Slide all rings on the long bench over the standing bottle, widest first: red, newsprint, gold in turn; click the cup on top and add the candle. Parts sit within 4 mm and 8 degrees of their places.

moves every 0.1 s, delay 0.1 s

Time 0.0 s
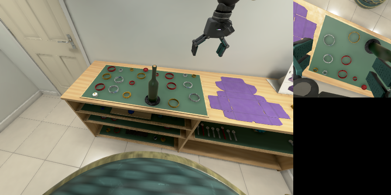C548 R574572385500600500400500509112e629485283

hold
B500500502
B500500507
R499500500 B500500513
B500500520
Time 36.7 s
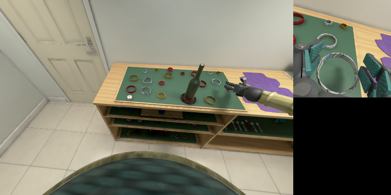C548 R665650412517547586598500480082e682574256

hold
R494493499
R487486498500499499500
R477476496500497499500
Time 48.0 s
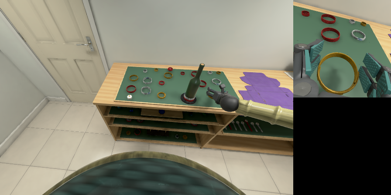C548 R623649394522547585597501475082e682576260

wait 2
R498491500
R496480500500499499500
R493465500500498499500
R491453500500497500500
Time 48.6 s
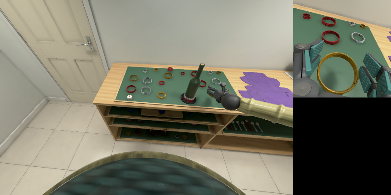C548 R622644394522547586597500475082e682575259

R489446501500497500500
R489444502500497500500
R488443502500496500500
R489443501500496500500e501493493
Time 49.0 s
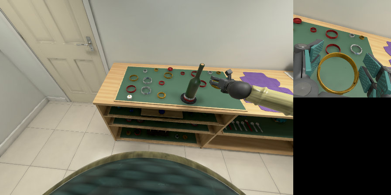C548 R618621395518547586598500480082e683571254

R489443501500496500500e501492495
R488445502500496500500
R483445503501495500500
R478449503500493500500
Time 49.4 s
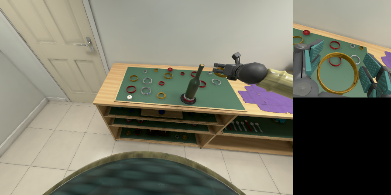C548 R613598396512547587599500486082e683567253

R467458505500489500500
R455471507500485500500
R450486508501484500500
R451497508501484500500
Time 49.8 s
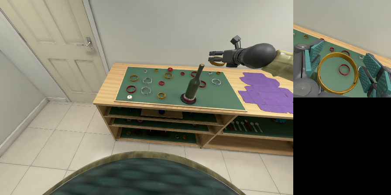C548 R598582398496547588600500504082e681560258

R461504506500486500500
R472506504500490500500
R485506502500495500500
R494506500500498500500
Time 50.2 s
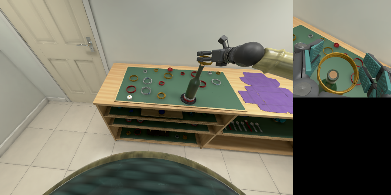C548 R582584400481547586598500521082e678556266

hold
hold
hold
hold
hold
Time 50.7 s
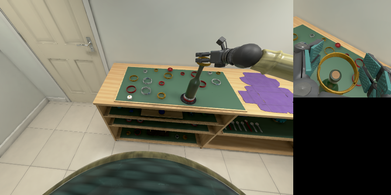C548 R582584400481547586598500522082e678556266

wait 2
R499500500
hold
R499504500
R499512500
R499524501
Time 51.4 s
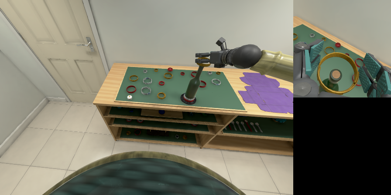C548 R582586400481547586598500522082e678556266

R499538501e502517503
R499548500
R500551500
R499544499
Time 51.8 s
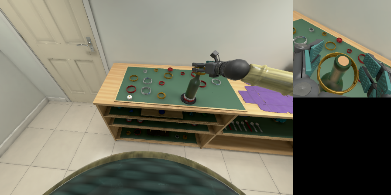C548 R582606401481547586598500522082e679564268

R498534499
R499524499
R499518500
R500514500
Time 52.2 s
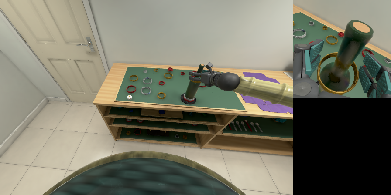C548 R582617400481547586598500522082e679567269

R500512500
R499512499
R499512499
R499512500
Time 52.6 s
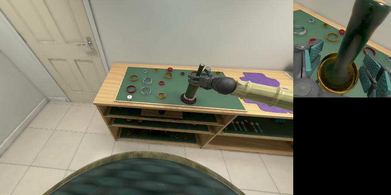C548 R582622400481547586598500522082e679569270

R499512500
R499515500
R499520500
R499527500
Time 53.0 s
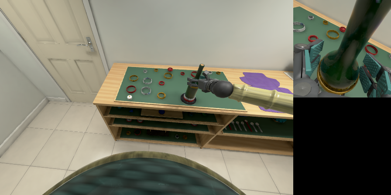C548 R582629400481547586598500522082e678571271

R499537500
R499542499
R499543499
R499536499
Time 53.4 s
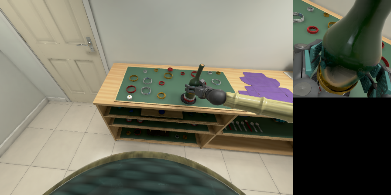C548 R582645400481547586598500522082e677577274

R499526500
R499515500500500500522
R499506499
hold
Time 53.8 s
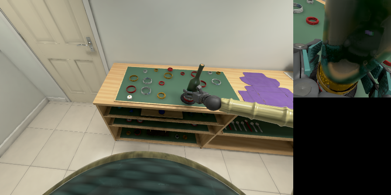C548 R582655400481547586598500522095e676582277

R500499500
hold
hold
hold
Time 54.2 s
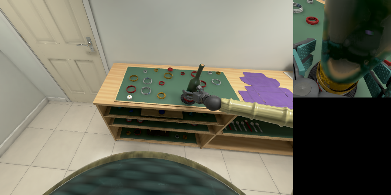C548 R582655400481547586598500522104e676582277

R501499492
R503499483
R507498470
R510498459
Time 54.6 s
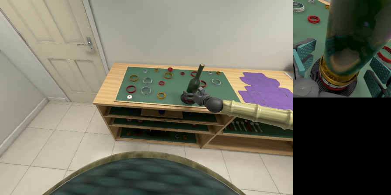C548 R583655395481547586598500522104e678582273

R513497454
R516498456
R524499467500501500500
R531499482500502500500
